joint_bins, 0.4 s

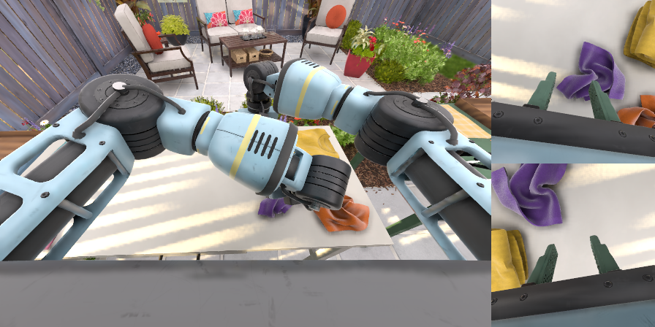R joints 108 6 -90 56 -83 94 -146, 562 -33 961, -18 3 -98, -27 96 8, 51. L joints 115 -10 -103 100 -112 98 123, 407 -81 956, 50 20 -84, 25 -96 -8, 51. Torso joints 453. Base. Head 0 51. Camera 158 1 1362, 62 0 -78, 0 -100 0

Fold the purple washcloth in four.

129 129 128 132 128 128 131 119 129 129 128 132 128 129 130 119 128 122 132 129 128 128
